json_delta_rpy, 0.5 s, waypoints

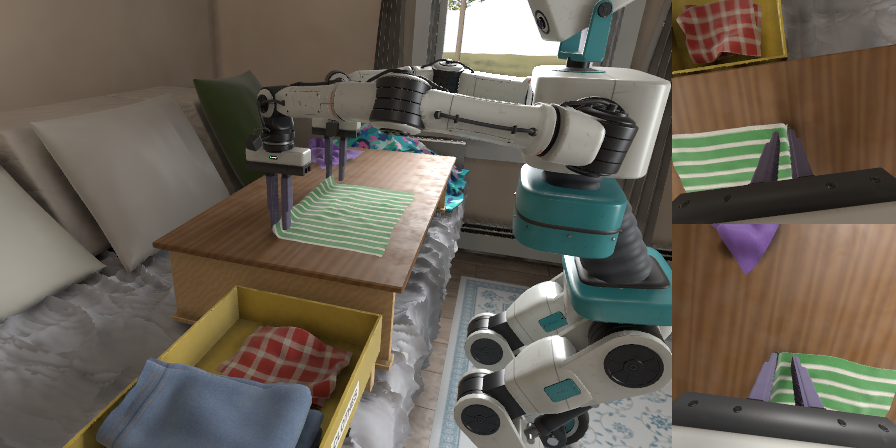R 625 -177 785, 0 0 -100, -100 -2 0, 26. L 618 201 785, -1 0 -100, 100 2 -1, 16. Base. Camera 193 1060 1184, 30 -87 -39, -94 -33 2

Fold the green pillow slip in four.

{"right": {"position": {"x": -0.1, "y": 0.3, "z": 11.0}, "rotation": {"roll": -0.2, "pitch": 0.4, "yaw": 0.0}, "grip": 0.31}, "left": {"position": {"x": -0.6, "y": -0.4, "z": 11.0}, "rotation": {"roll": 0.1, "pitch": -0.1, "yaw": 0.0}, "grip": 0.32}, "base": {"forward": 0.0, "left": -0.1, "turn_left": 0.0}}
